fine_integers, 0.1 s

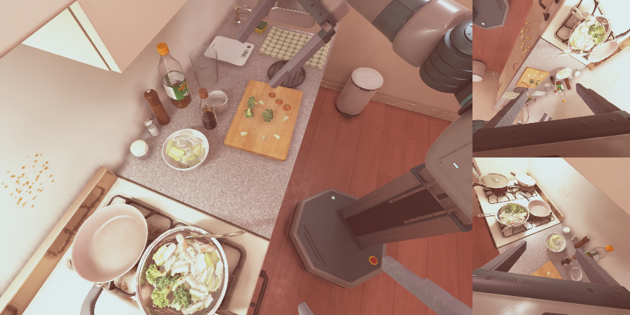R 444 -418 426, 69 -3 -72, 10 -99 13, 128. L 511 15 409, 7 -74 -67, 100 0 10, 128. Camera 633 -68 737, -15 -42 -89, -92 38 -2
44390,-41809,42570,28312,2142,11317,12800,51139,1510,40931,17295,16638,-6722,12800

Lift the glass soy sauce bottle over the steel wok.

44380,-41776,42547,28312,2142,11317,9200,51139,1510,40931,17295,16638,-6722,8800
